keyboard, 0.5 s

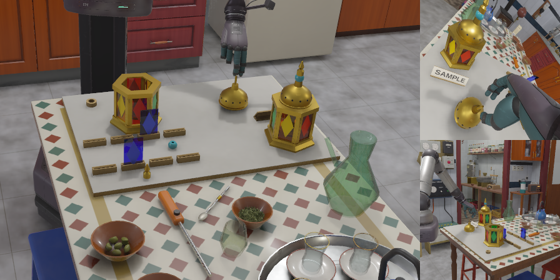R 152 898 1747, 0 100 0, 4 0 -100, 34, tips 15 22 125, 24 72 126, 6 72 125, -10 41 65, -21 39 59. Camera 1039, 4 55 83, 100 -8 0

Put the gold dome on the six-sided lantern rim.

> d1 f42 x12 thumb 0 7 0 index 0 -7 0 middle 0 -5 0
